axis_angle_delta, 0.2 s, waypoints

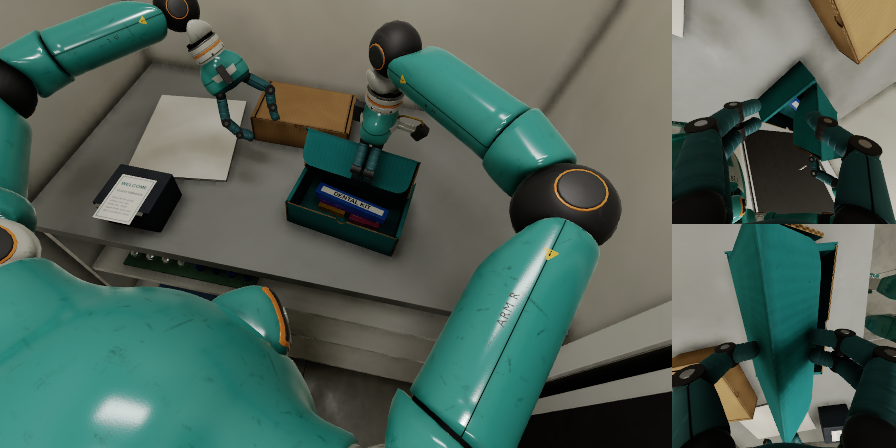R 518 -39 170, 2 1 -100, -100 -10 -2, 49, tips 0 -33 130, 12 32 131, -12 32 131. L 513 208 169, 4 -57 -82, 77 -50 38, 50, tips 0 34 146, 12 -33 147, -12 -33 147. Base. Camera 53 -155 667, 52 19 -83, 44 -89 7

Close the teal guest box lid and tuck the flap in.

right position: -1.6 -0.1 -2.4; rotation: 0.10 -1.00 0.00 9.8; gripper: 3.3; thumb: 0.0 0.3 0.0; index: 0.0 -0.3 -0.1; middle: 0.0 -0.4 -0.1
left position: 0.1 0.0 -0.1; gripper: 5.0; thumb: 0.0 0.1 0.0; index: 0.0 -0.1 0.0; middle: 0.0 0.0 0.0
base: 0.0 0.0 0.0
